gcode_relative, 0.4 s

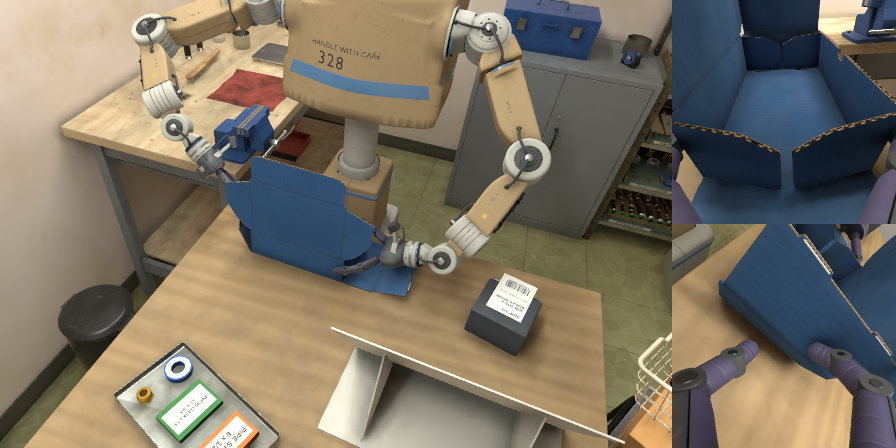R 354 -185 97, 7 76 -64, 72 41 56, 43, tips 0 -31 146, 0 29 147. L 359 97 45, -2 -97 -25, -100 2 0, 126, tips 0 89 136, 0 -87 137. Base. Camera 1158 335 887, -69 -24 -68, -36 93 4

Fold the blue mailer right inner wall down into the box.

T1 G91 G1 X1.4 Y19.3 Z-3.6 A-4.4 B-18.1 C16.7 S43.7
